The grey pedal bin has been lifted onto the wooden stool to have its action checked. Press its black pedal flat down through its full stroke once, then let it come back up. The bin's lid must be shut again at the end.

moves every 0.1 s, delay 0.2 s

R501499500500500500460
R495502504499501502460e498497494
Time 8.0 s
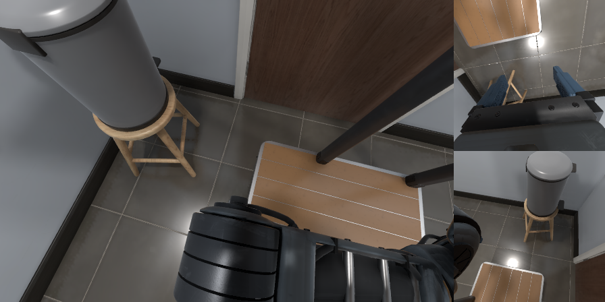C569 R500599243500600500472501404094e584571231

R488507510498504504460e496493485
R482512518496507506500
R476515526495509509460
R472517531494511511460
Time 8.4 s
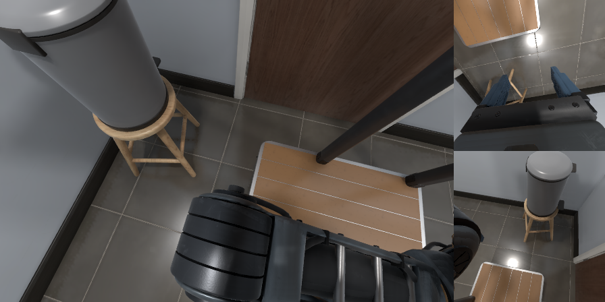C569 R497601246497600498468497405081e583570228

R471518533493513511460
R472518535492514510460e480511505
R473517536492514510460e479514510
R475515537492514509460
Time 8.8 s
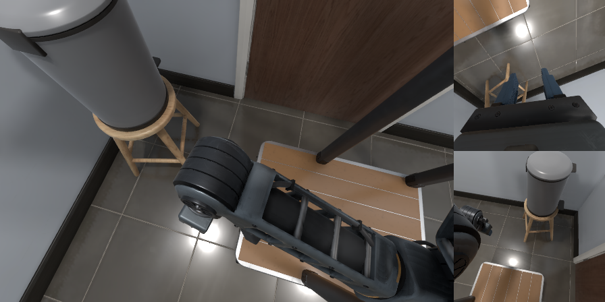C569 R485610259482598491454483413045e576572227

R477513537491514508500
R481511537491515507500
R483509539491515507500
R486507539491515506500
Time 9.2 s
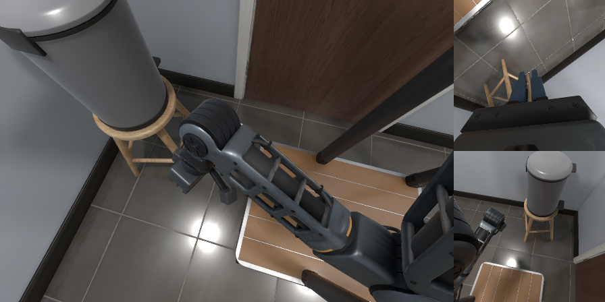C569 R475616274467593484440466427009e566578230

R489506539491516504500
R492505540490516503500
R494503540490516503500
R496501542491516502500e477510521
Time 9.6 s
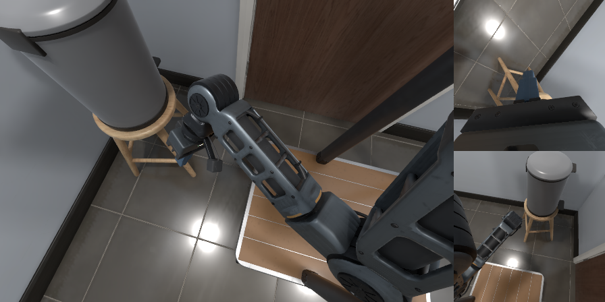C569 R469620291457588480429453448000e555582236

R498500543491516501500e478510525
R500499544490516500500e481510529
R502498544490516499500
R503497545491515498500
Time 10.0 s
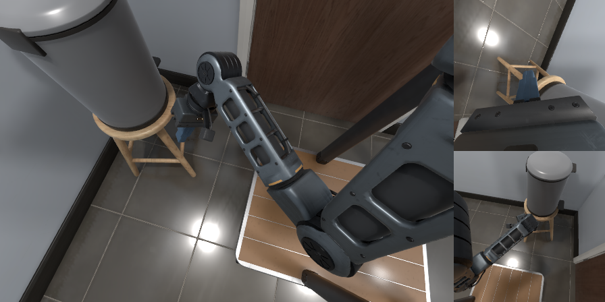C569 R467621306451584479421446469000e546587245

R504497547491515497500
R504496548491516497500
R503496548491516497500
R502496548491516497500
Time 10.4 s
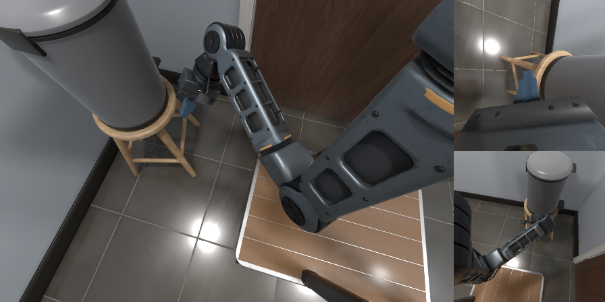C569 R469621328448583479416446500000e541591260

R501497550491515497500
R498497549491515496500
R494497550490515496500
R490498549490515496500
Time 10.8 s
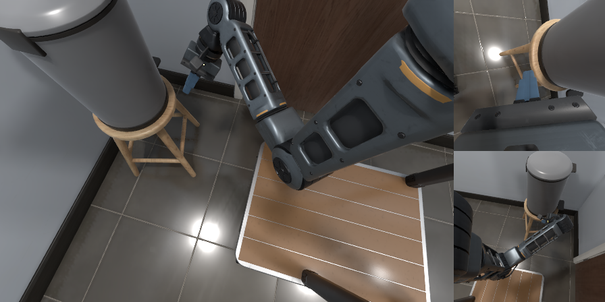C569 R469620349447582479416452526000e539592280

R486499547490515496500
R481500545490515496500
R478500542489514497500e492483550
R473500538489514497500
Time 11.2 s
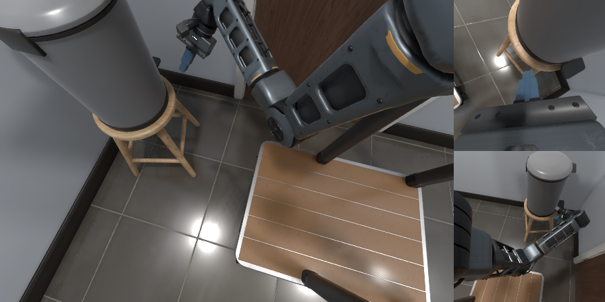C569 R464620370448582478422464551000e537589302

R470500536488514496500
R465500531488513496500
R463499528488513497500
R464499522489512497500
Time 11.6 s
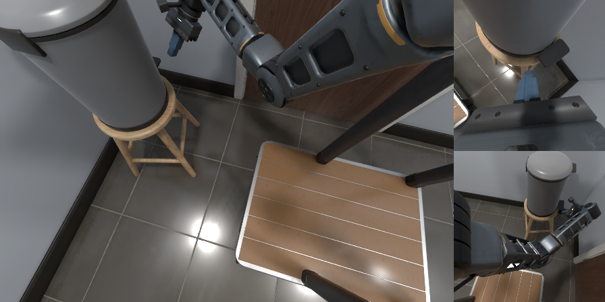C569 R454621384447581475431477569000e532581322

R466498517490511497500
R471498512492509498500
R477498507493507498500
R485498504496504499500
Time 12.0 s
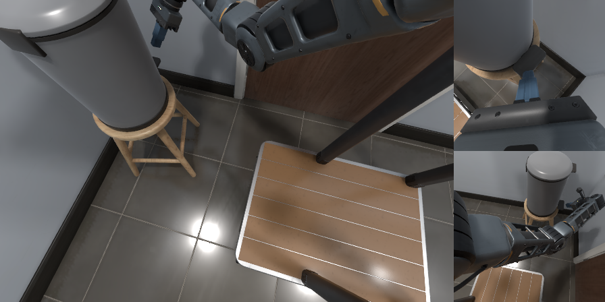C569 R437621395446579469445495583000e520569337

R493498502499502500500
hold
hold
hold
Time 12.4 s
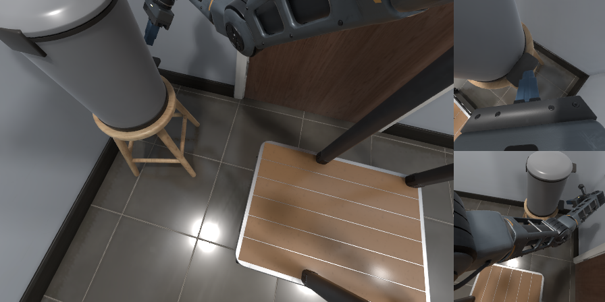C569 R432621397446578468450500586000e514564342

R501498499
R500499498
R498502492
R495505486
R494509483
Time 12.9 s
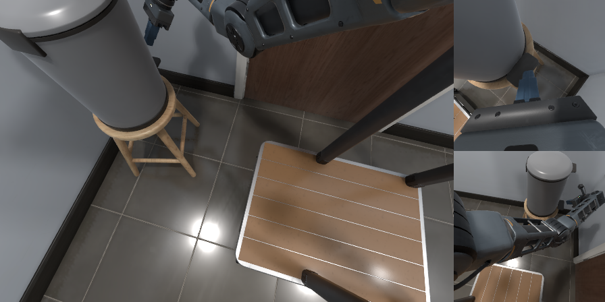C569 R432621397446578468450500586000e514564341

R494511483
R496511488
R498511493
R499512497
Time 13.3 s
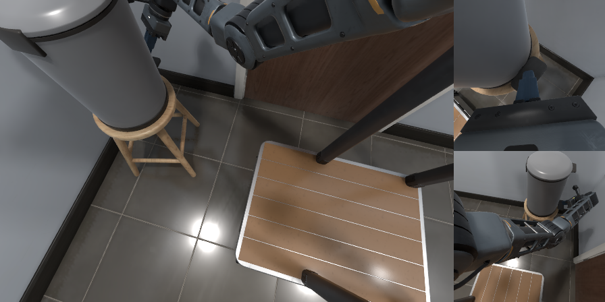C569 R429626390446578468450500586000e514568337

R500513498
R501514499
R501519499500500499500
R501521499
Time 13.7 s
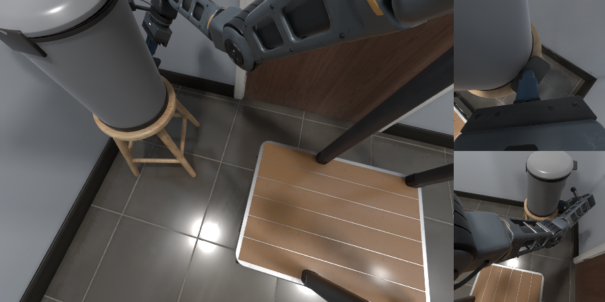C569 R429630389445577468449500586000e513568336

R501521499
R501519499
R501515499
R501510500
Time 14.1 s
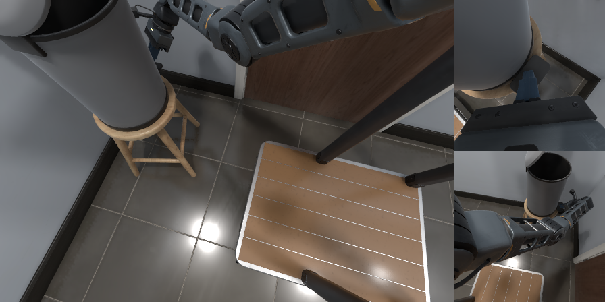C569 R428635389445577467449501586000e511566338

hold
hold
hold
R501503500e505503499
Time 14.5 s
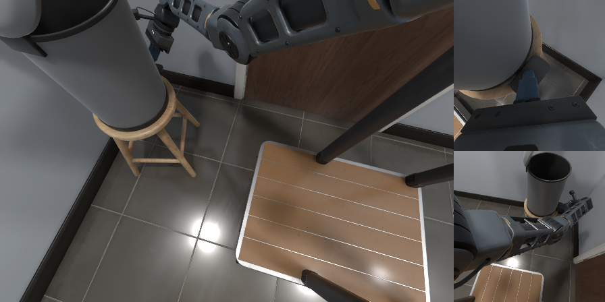C569 R428636389445577467449501586000e510565339

R501496500
R501489500
R500482500
R500479500
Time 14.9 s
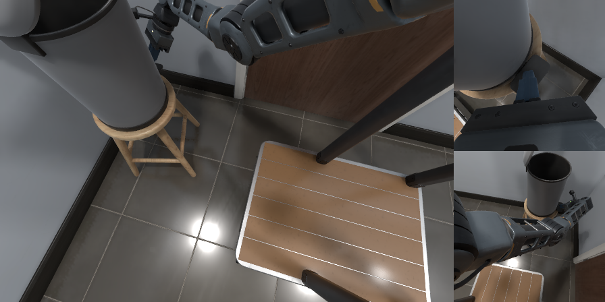C569 R429635389446578467449501586000e512566338

R501479500501500500540
R504477502500500500540
R509475505500500500540
R517473507500500501540
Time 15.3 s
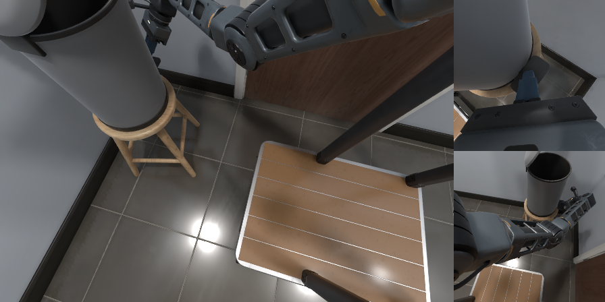C569 R429627389446578468449500586000e514568337

R524472506500500501540
R530474505500500500540
R532477504500500500540
R529482503499500500540
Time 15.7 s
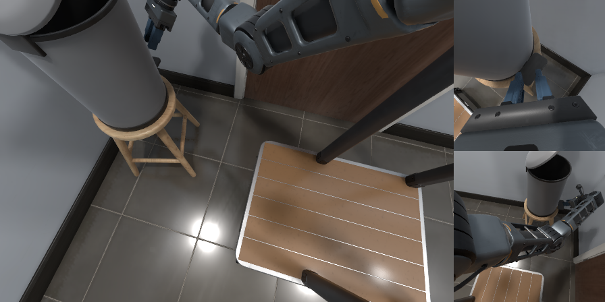C569 R437616392446578469450499586031e519570336

R523487502499499500540
R512492501500499500540
hold
hold
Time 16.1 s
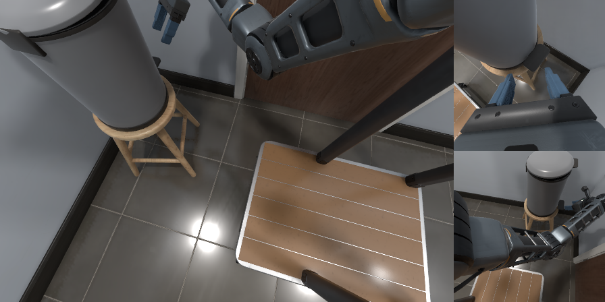C569 R448610393446578468450500586067e525573334

hold
R501498499
hold
hold
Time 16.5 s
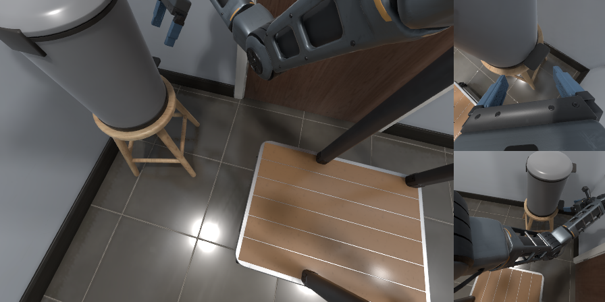C569 R448610393446578468449500586094e525573334

hold
hold
hold
hold
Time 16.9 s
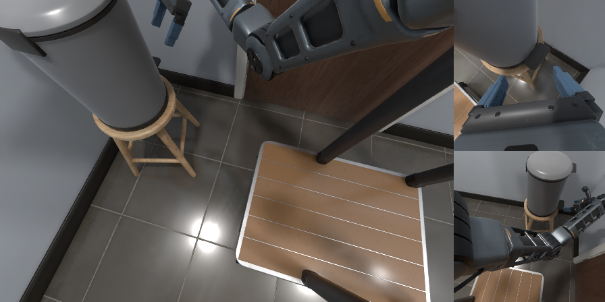C569 R448610393446578468449500586094e525573334

hold
hold
hold
hold
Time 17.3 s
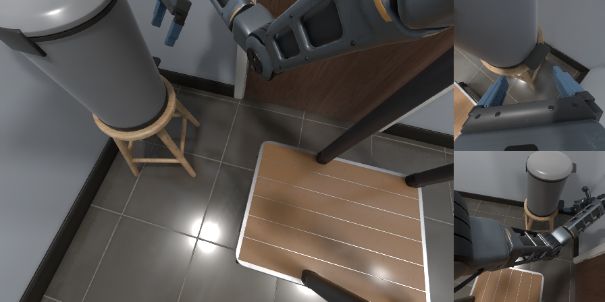C569 R448610393446578468449500586094e525573334

done
